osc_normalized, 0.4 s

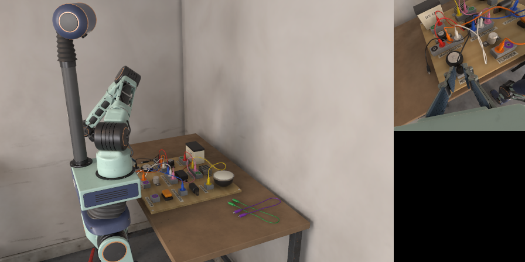R 185 402 74, 69 -19 -69, -26 -97 1, 22. Base. Camera -200 -1309 873, 38 86 -35, 91 -41 -1

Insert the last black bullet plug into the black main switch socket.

[-0.055, 0.031, 0.386, 0.052, 0.177, 0.018, 0.60, 0.000, 0.000, 0.000]
